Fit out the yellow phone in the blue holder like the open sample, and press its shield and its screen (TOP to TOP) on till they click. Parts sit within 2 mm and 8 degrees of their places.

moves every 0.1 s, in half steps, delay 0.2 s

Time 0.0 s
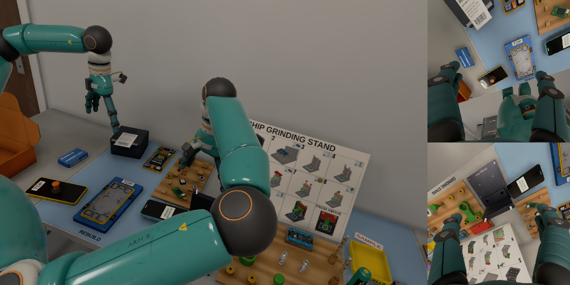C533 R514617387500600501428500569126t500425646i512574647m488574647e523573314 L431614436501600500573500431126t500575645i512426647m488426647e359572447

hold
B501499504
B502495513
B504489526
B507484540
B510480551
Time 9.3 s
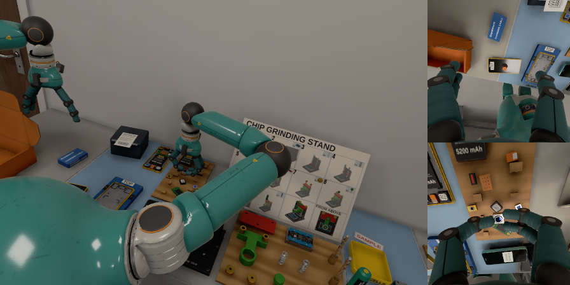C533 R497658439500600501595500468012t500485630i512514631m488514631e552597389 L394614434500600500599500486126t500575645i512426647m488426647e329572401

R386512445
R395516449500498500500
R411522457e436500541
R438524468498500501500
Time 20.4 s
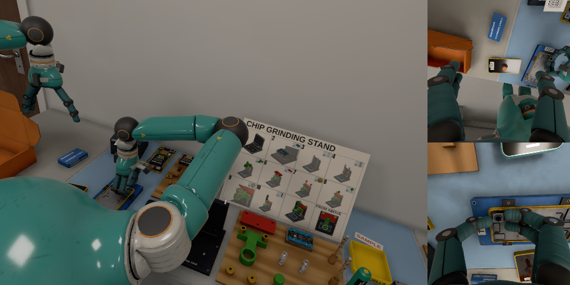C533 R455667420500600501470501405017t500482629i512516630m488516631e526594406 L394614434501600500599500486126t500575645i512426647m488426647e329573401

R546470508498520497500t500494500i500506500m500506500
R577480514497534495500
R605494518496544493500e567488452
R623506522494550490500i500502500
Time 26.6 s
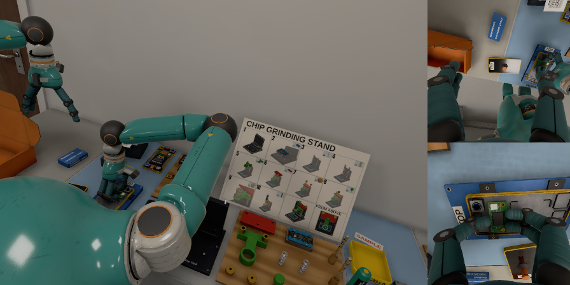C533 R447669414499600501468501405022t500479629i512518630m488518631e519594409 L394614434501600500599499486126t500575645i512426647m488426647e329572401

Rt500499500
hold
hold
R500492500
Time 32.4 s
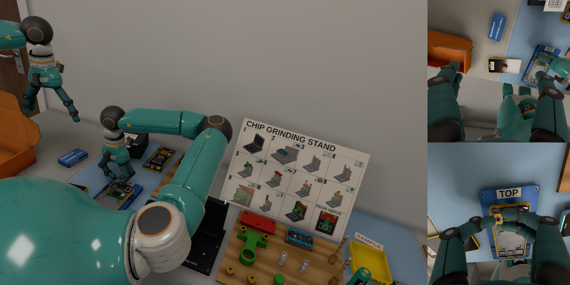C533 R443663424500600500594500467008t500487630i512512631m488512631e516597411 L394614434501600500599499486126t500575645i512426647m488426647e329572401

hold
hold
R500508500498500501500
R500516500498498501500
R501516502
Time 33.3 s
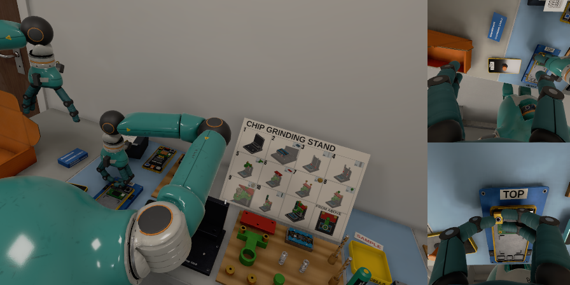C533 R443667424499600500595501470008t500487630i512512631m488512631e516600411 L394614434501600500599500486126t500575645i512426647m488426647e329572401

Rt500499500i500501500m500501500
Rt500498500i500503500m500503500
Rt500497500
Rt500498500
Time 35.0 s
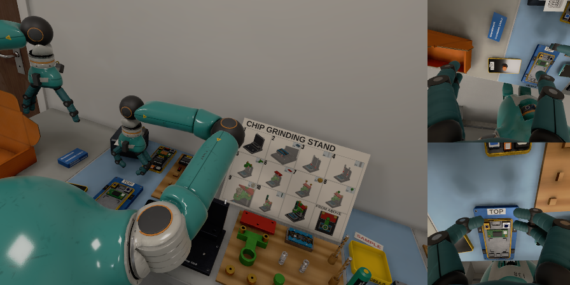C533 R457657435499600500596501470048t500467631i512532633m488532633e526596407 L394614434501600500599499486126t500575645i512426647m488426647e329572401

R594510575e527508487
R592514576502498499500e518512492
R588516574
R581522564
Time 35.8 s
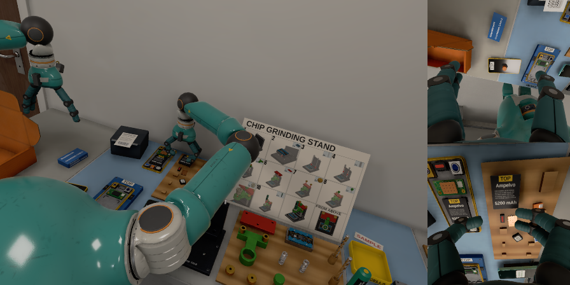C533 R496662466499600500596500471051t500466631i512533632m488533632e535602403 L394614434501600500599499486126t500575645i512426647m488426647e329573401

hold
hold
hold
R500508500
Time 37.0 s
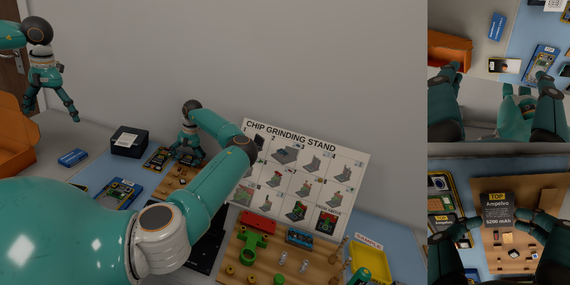C533 R499669469500600501596500471051t500466631i512533632m488533632e535606404 L394614434501600500599500486126t500575645i512426647m488426647e329573401

Ri500495498m500495498
hold
Rt500497501i500495500m500496500
Rt500505500i500499500m500499500
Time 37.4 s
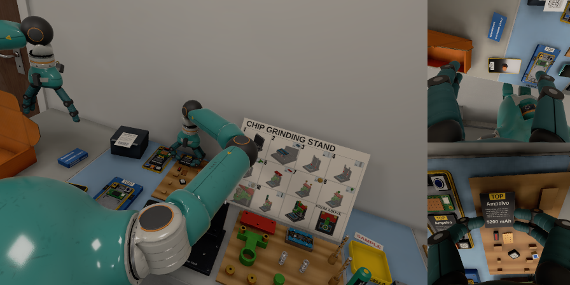C533 R499669468500600501596500471044t500469629i512530631m488530631e536606404 L394614434501600500599500486126t500575645i512426647m488426647e329573401

Rt500507498i500498499m500498499
Rt500508498
hold
Ri500497499m500497499
Rt500506498i500496499m500496499
hold
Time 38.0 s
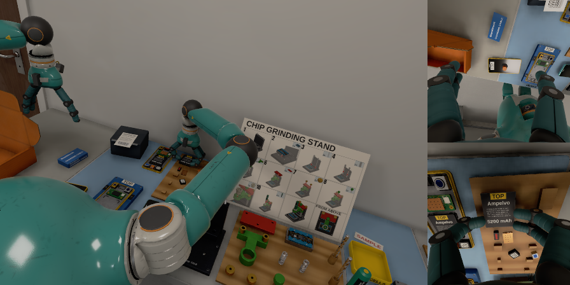C533 R499669468501600501596500471043t500471630i512530631m488530630e535606404 L394614434501600500599499486126t500575645i512426647m488426647e329573401

R501500502t500507497i500495499m500495499
R501492502
R500482500
R498468497
R492460491
R478458473
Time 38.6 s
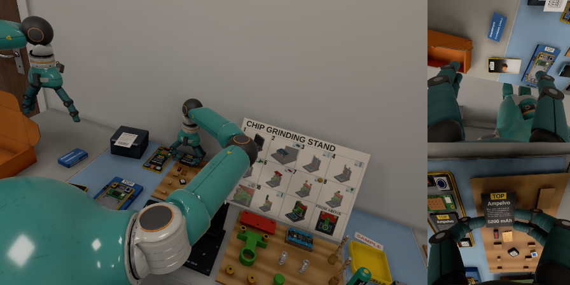C533 R499668469501600501596500471043t500471630i512531631m488531631e535605404 L394614434501600500599500486126t500575645i512426647m488426647e329573401

R462460453
R445468432
R431478415500502500500e511474487
R424486407e504474491
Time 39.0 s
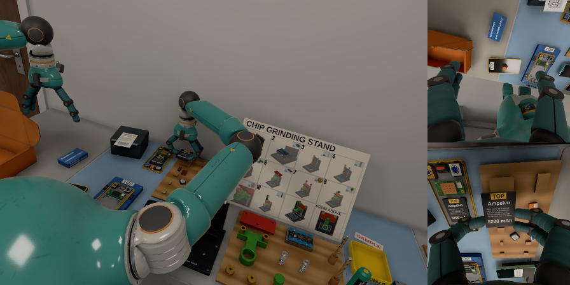C533 R494659463500600501596500471043t500471630i512531631m488531631e537601402 L394614434501600500599499486126t500575645i512426647m488426647e329573401

R422494404
R423500401
R422502404498502501500
R422506404
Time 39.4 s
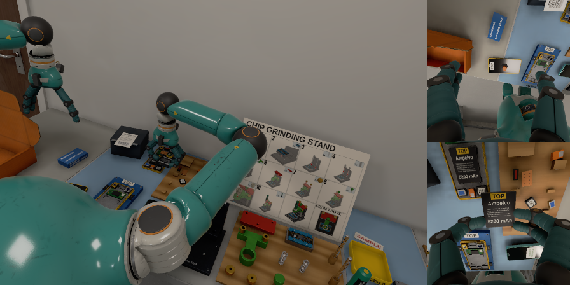C533 R478656443500600502596500470043t500471630i512531631m488531631e538596400 L394614434500600500599500486126t500575645i512426647m488426647e329572401

R422512404e459488521
R423516406
R424518407498502501500
R433522419
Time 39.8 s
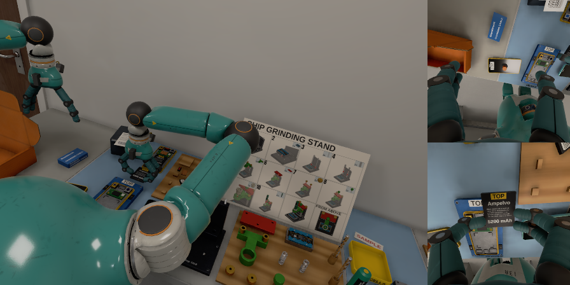C533 R461657422500600502595500470043t500471630i512531631m488531631e532594403 L394614434501600500599500486126t500575645i512426647m488426647e329572401

R442524432
R461524451
R476520470
R490510487
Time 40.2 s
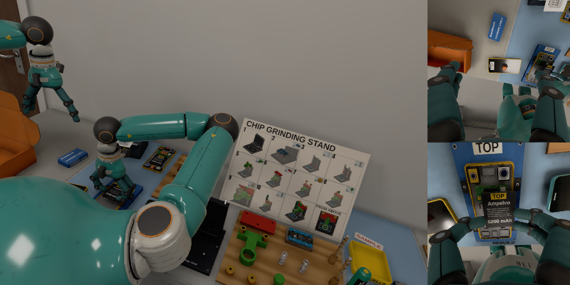C533 R445662404500600501595500469043t500471630i512531631m488531631e518594409 L394614434501600500599500486126t500575645i512426647m488426647e329572401

hold
hold
R497508502498502501500
R494516501
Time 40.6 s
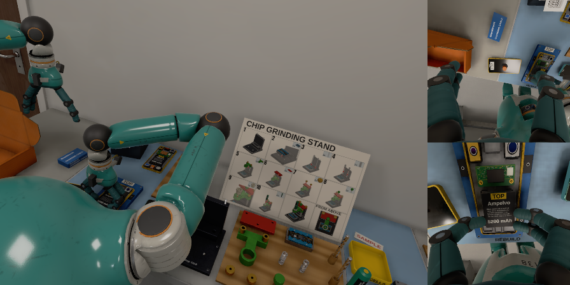C533 R442664399500600501595501469043t500471630i512531631m488531631e514595411 L394614434501600500599500486126t500575645i512426647m488426647e329572401

R496518500
R497514499
R500510500
R500508500t500505498i500496499m500496499
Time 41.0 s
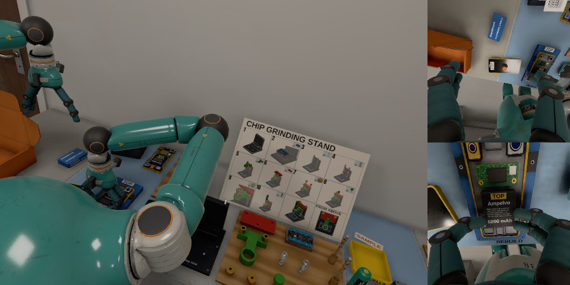C533 R441667400500600500595500468043t500471630i512531631m488531631e514597411 L394614434501600500599500486126t500575645i512426647m488426647e329572401

Rt500502500i500499500m500499500
R500502500t500499500i500501500m500501500
Rt500497500i500502501m500502501
Ri500503502m500503502
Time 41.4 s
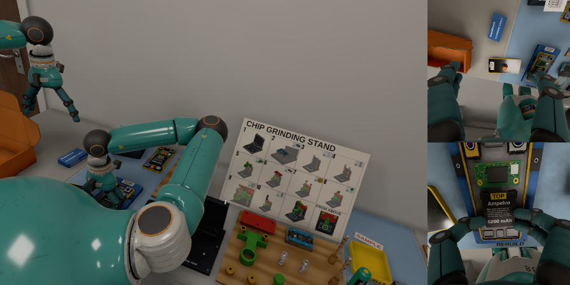C533 R441669399499600500595501468043t500471630i512531631m488531631e513598412 L394614434501600500599500486126t500575645i512426647m488426647e329572401

Rt500496501i500502501m500502501
Ri500501500
Rt500498500i500500499m500500499
hold
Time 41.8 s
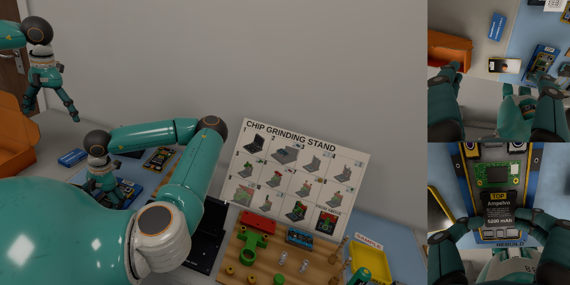C533 R441669399499600500595501468049t500467630i512533632m488533632e513598412 L394614434501600500599500486126t500575645i512426647m488426647e329572401

hold
R500490500
R501480502e500484496
R503468505e505474493
R508458509t500504499i500496499m500496499
R525458527t500512499i500488499m500488499
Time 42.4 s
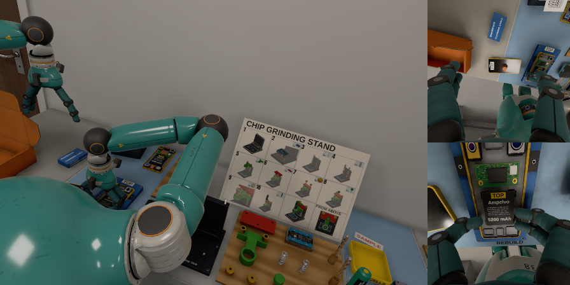C533 R441667400499600500595501468050t500466630i512533632m488533631e514597411 L394614434501600500599499486126t500575645i512426647m488426647e329573401

R546466548499498498500
R564476572t500512500i500488500m500488500
R577486587500498500500t500510500i500489500m500489500
R581494594500498500500i500495500m500495500
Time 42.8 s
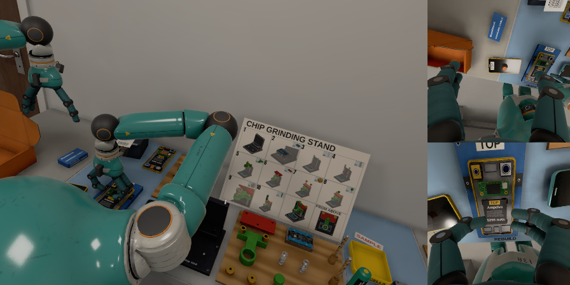C533 R447658406500600500595501469033t500475629i512525631m488525631e521592408 L394614434501600500599500486126t500575645i512426647m488426647e329572401

R585498596500498500500t500505500i500495500m500495500e555510471
R584504595502498499500t500496499i500498499m500498499e540510477
R584510595502498499500t500498500i500497500m500497500e531512482
R584516595502496499500i500499500m500499500
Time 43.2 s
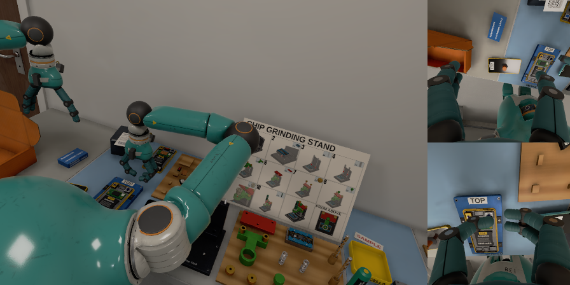C533 R465656426499600500595501470015t500484630i512516631m488516631e535595402 L394614434501600500599499486126t500575645i512426647m488426647e329572401

R580520592t500503499i500498499m500498499
R573526583t500501500i500499500m500499500
R561528571502498499500t500503499i500498499m500498499
R541526548t500502501i500500501m500500501
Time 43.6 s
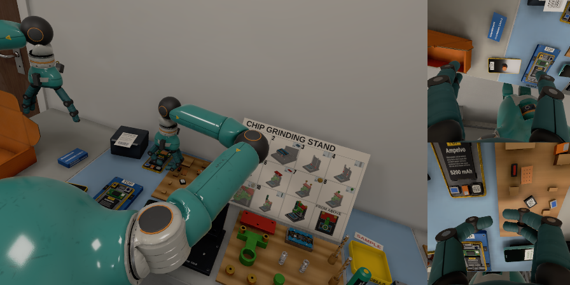C533 R483659446500600500596500472015t500482629i512514631m488514630e540599399 L394614434501600500599499486126t500575645i512426647m488426647e329573401

R526520529t500502500i500499500m500499500
R512510514i500501501m500501501
hold
Ri500501500
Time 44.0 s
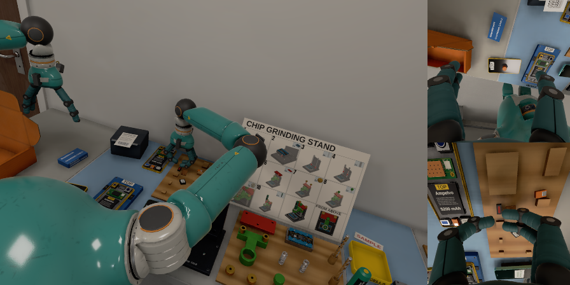C533 R494665458500600500596500473011t500485629i512513631m488513631e540603400 L394614434501600500599500486126t500575645i512426647m488426647e329572401

hold
R500502500
R498510501
R497520499
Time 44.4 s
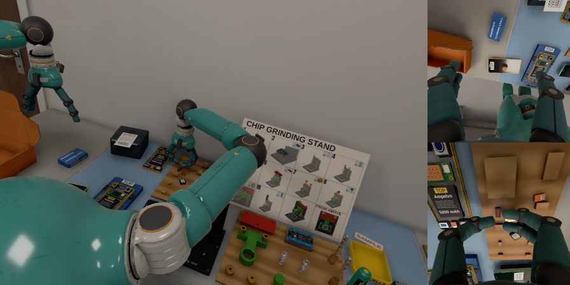C533 R494665458500600501596500473011t500485629i512514631m488513631e540603400 L394614434501600500599500486126t500575645i512426647m488426647e329572401

R497524499
R499520498
R500514500
R500508500
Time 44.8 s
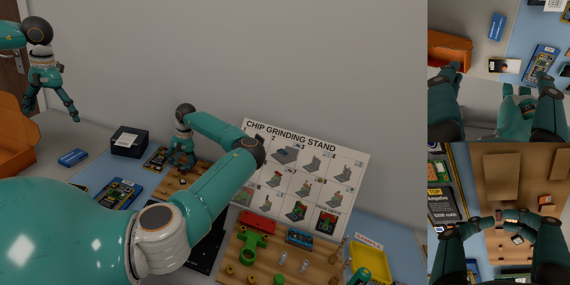C533 R494669458500600500596500473011t500485629i512514631m488513631e540605400 L394614434501600500599500486126t500575645i512426647m488426647e329573401

R500504500
hold
Rt500504501i500496500m500495500
Ri500495500
Rt500505500i500495500m500494499
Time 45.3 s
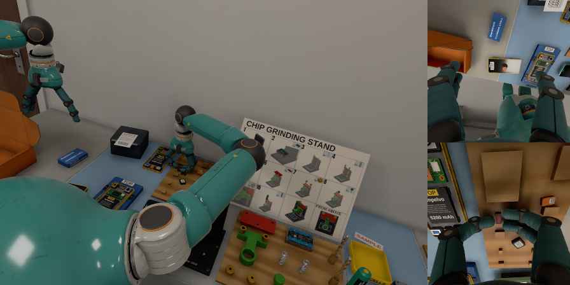C533 R494671458500600501596500473011t500485629i512514631m488513631e540606400 L394614434501600500599500486126t500575645i512426647m488426647e329573401

Rt500504500i500495500m500494500
Rt500500499i500499499m500499499
Rt500502497i500498498m500497498
Rt500504496i500497497m500496497
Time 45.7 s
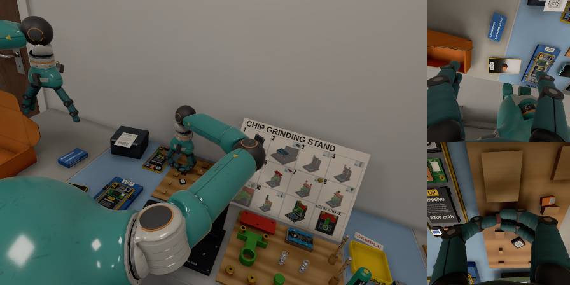C533 R494671458500600501596500473004t500488630i512510631m488510631e540606400 L394614434501600500599500486126t500575645i512426647m488426647e329572401

Rt500505496i500497498m500496497
Rt500506497
hold
Rm500495498
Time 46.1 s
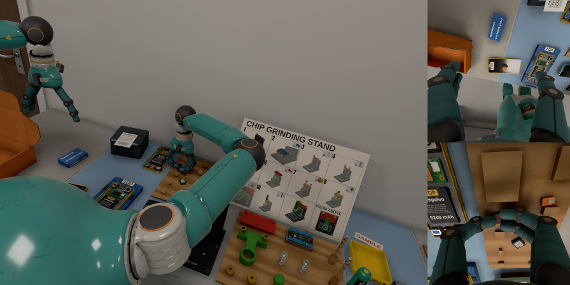C533 R494671458500600501596500473005t500488630i512509630m488509631e540606400 L394614434501600500599500486126t500575645i512426647m488426647e329573401

hold
hold
R500492500
R500482500
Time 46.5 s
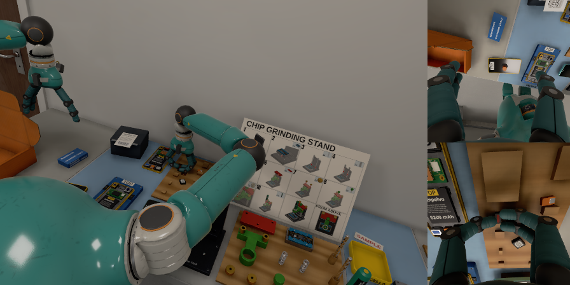C533 R494671458500600501596500473004t500488630i512510631m488509631e540606400 L394614434501600500599500486126t500575645i512426647m488426647e329573401

R496468498500502500500
R492460493500508500500
R478460482500524500500e496472498 Le500500500
R461464467500544500500e493470500
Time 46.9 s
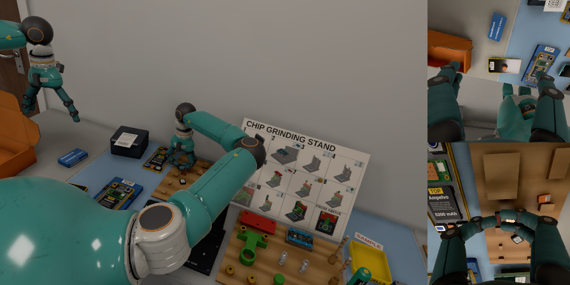C533 R494667458500600500596500472004t500488630i512510631m488509631e540604400 L394614434501600500599500486126t500575645i512426647m488426647e329573401

R437474451500564500500e489474501
R420484437498580501500
R416494430498588501500
R415498431500590500500
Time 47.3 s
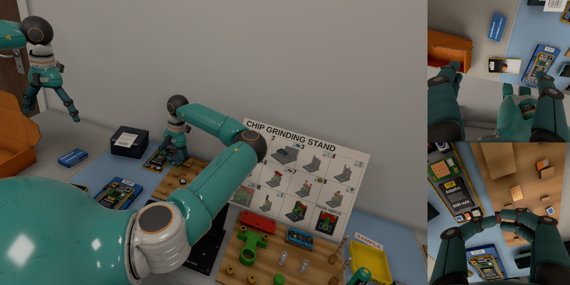C533 R485659451500600501582501443004t500488630i512510631m488509631e539598400 L394614434501600500599500486126t500575645i512426647m488426647e329572401

R415504431500590500500
R416508433498590501500
R423512438498584501500e452484521
R433518446500574500500e451484519
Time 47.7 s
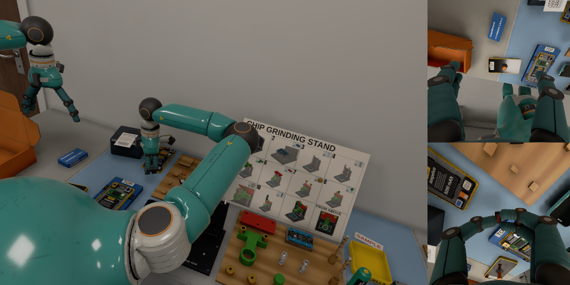C533 R466659436500600501530501404004t500488630i512510631m488509631e532595403 L394614434501600500599500486126t500575645i512426647m488426647e329573401

R451520459500556500500
R469520474498536501500
R484514488499518503500
hold
